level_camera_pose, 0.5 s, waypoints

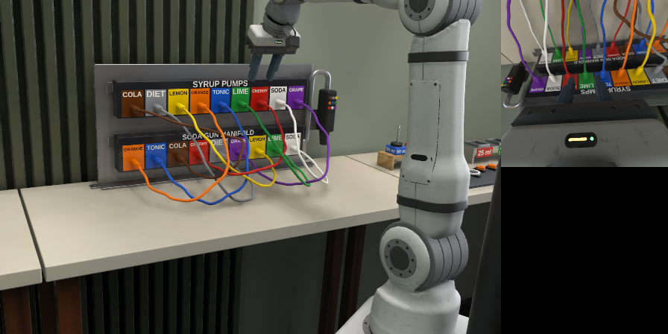R 32 141 1248, -21 87 44, -89 1 -45, 37. Base. Camera 421, 1 28 96, 100 -5 0
R508535562479587544411501455037 B500500500

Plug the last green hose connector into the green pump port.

R516526547479588543411501455040
